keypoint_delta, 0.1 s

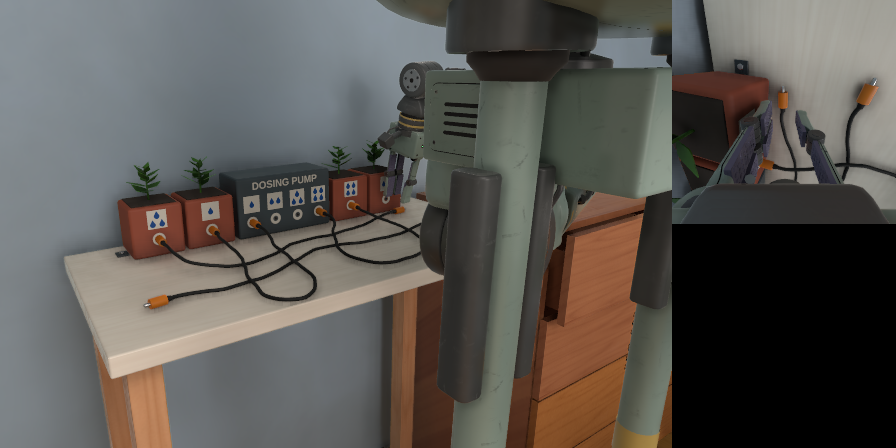R 137 259 1121, -14 97 20, 61 24 -76, 30. Base. Camera 315, 0 28 96, 100 1 0

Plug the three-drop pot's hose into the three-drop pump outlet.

R499502500501499500501500500 B500500500
